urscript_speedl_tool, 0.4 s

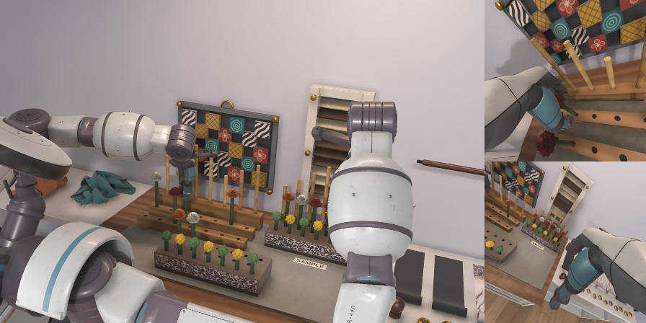R 274 490 996, 0 100 0, 36 0 93, 119, tips 21 -14 152, 30 130 154, 6 130 155. L -150 732 1505, 0 100 0, 15 0 -99, 43, tips 21 -26 153, 34 -90 155, 9 -90 154. Base. Camera 860, 2 38 93, 100 -5 0

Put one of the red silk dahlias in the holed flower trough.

speedl(in_tool([0.000, 0.000, 0.000, 0.00, 0.00, 0.00]), a=5) # right
rq_move(0) # right
set_thumb([0.000, 0.000, 0.000]) # right
set_index([0.000, 0.000, 0.000]) # right
set_middle([0.000, 0.000, 0.000]) # right
speedl(in_tool([-0.001, 0.001, 0.003, 0.00, 0.00, 0.00]), a=5) # left
rq_move(167) # left
set_thumb([0.000, -0.006, 0.000]) # left
set_index([0.000, 0.004, 0.000]) # left
set_middle([0.000, 0.003, 0.000]) # left
set_base([0.000, 0.000, 0.000])
